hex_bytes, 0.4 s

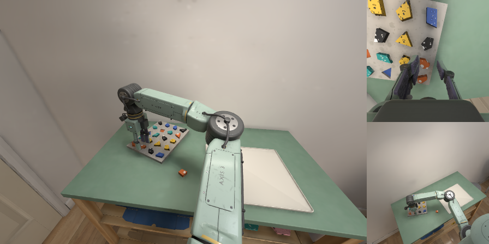R -199 430 487, 0 100 1, -34 1 -94, 43. Base. Camera 492, 0 54 84, 100 0 0

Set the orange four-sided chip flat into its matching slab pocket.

CBB9248038007F38E6A3F800800800
